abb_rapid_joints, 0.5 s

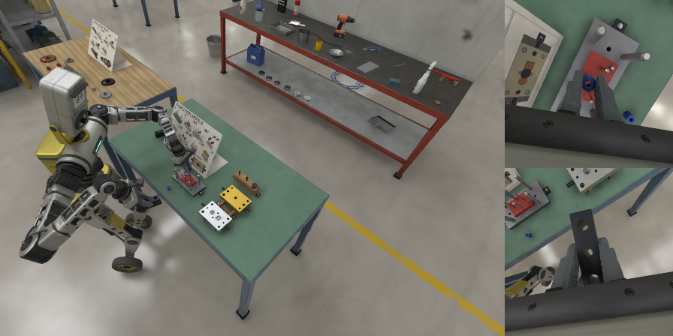R joints 127 81 -96 123 -78 84 20, 393 -291 1161, 45 21 -86, 42 -91 0, 26. L joints 73 26 -74 97 -116 84 37, 503 45 958, 29 -17 -94, -51 -86 0, 17. Torso joints 435. Base. Camera 736 -887 2108, 8 63 -77, 100 -5 7
T_ROB_R: MoveAbsJ [127.4,81.3,-96.2,123.5,-77.8,83.7,19.9], vmax, fine, tool0;
T_ROB_R: g_MoveTo 25.7;
T_ROB_L: MoveAbsJ [72.7,26.3,-74.2,97.2,-116.5,83.5,36.6], vmax, fine, tool0;
T_ROB_L: g_MoveTo 16.8;
Set_torso [435.0];
Set_base [0.0,0.0,0.0];

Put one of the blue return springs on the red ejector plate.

T_ROB_R: MoveAbsJ [127.6,81.3,-96.0,123.5,-77.6,83.8,20.0], vmax, fine, tool0;
T_ROB_R: g_MoveTo 13.6;
T_ROB_L: MoveAbsJ [69.4,26.3,-76.1,96.1,-119.7,80.0,36.4], vmax, fine, tool0;
T_ROB_L: g_MoveTo 0.0;
